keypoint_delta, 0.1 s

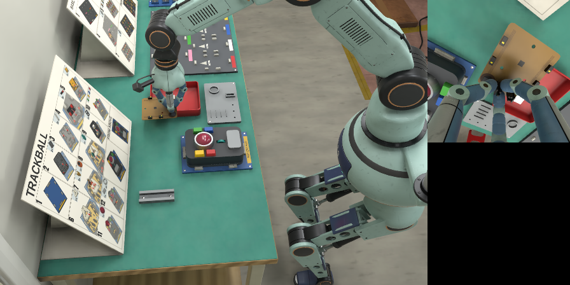R -115 885 857, 0 100 -1, -10 1 99, 7, tips 0 -11 147, 10 6 146, -10 7 147. Base. Camera 972, 0 78 63, 100 -1 0

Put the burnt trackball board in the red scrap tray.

R515501549499500507501500493t500506497i494496497m506495496 B500500500
